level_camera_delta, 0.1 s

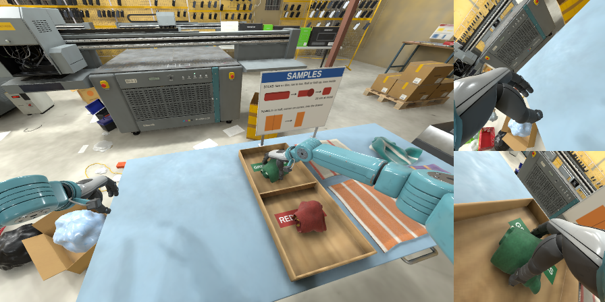R 215 541 470, 0 100 0, -51 1 86, 96, tips 15 -9 124, 21 102 125, 4 103 125. L -372 444 251, 0 100 0, 22 0 -98, 45, tips 15 -17 124, 21 -76 125, 4 -77 125. Base. Head 0 42. Camera 1383, 0 67 74, 100 0 0

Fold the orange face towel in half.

R499500502t500500500i500501500m500500500 L500500500500500500501t500500500i500500500m500500500 B500500500 E501499
